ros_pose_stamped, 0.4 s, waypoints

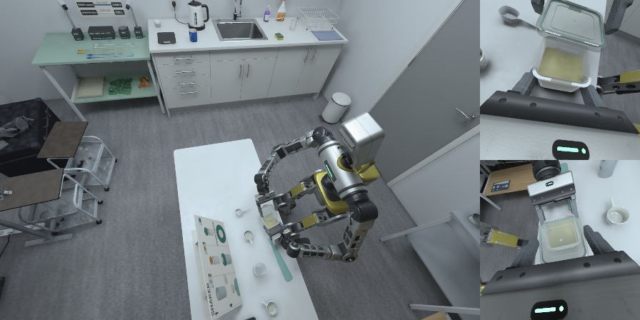R 387 63 96, -17 75 -64, 98 22 0, 87. L 373 120 20, 22 -82 -53, -97 -25 0, 77. Base. Camera 736 392 1231, -19 -52 -83, -98 20 9
right_pose: {position: {x: 0.3873, y: 0.0635, z: 0.0965}, orientation: {x: -0.567, y: -0.708, z: -0.263, w: 0.330}}
right_gripper: {position: 0.0873}
left_pose: {position: {x: 0.3729, y: 0.1204, z: 0.0201}, orientation: {x: 0.692, y: -0.533, z: 0.386, w: 0.297}}
left_gripper: {position: 0.0772}
base: {forward: 0.0000, left: 0.0000, turn_left: 0.000}

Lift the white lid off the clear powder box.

right_pose: {position: {x: 0.4163, y: -0.0889, z: 0.0711}, orientation: {x: -0.622, y: -0.658, z: -0.289, w: 0.310}}
right_gripper: {position: 0.0813}
left_pose: {position: {x: 0.3731, y: 0.1202, z: 0.0202}, orientation: {x: 0.692, y: -0.533, z: 0.386, w: 0.297}}
left_gripper: {position: 0.0693}
base: {forward: -0.0001, left: 0.0000, turn_left: 0.000}
